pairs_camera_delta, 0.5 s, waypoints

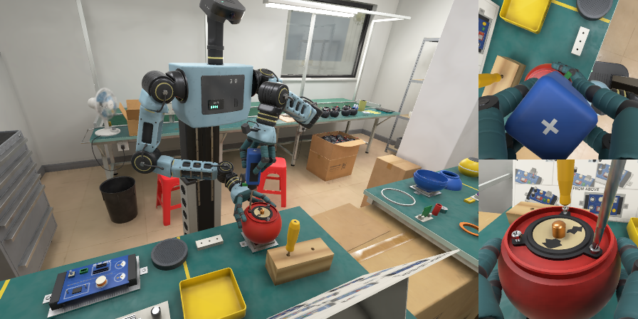R 63 191 798, 54 63 -55, -81 23 -54, 112, tips 19 -63 131, 19 66 130, -19 70 129, -19 -69 129. L 46 23 708, -24 95 22, -67 -32 67, 30, tips 19 21 129, 19 -25 131, -19 -16 129, -19 12 127. Base. Camera 614, 4 -90 -43

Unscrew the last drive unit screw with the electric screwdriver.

R: position x=+1 y=+1 z=-1 rotation rx=+0.0 ry=+0.1 rz=+0.2 grip=-14 thumb thumb_x=-2 thumb_y=+33 thumb_z=+4 index index_x=+4 index_y=-37 index_z=+5 middle middle_x=+4 middle_y=-60 middle_z=+3 ring ring_x=+4 ring_y=+38 ring_z=+6 | L: position x=+0 y=+8 z=+4 grip=-15 thumb thumb_x=-1 thumb_y=-22 thumb_z=-9 index index_x=+3 index_y=+36 index_z=-16 middle middle_x=+3 middle_y=+28 middle_z=-17 ring ring_x=+3 ring_y=-24 ring_z=-15 | base forward=+0 left=+0 turn_left=+0.0
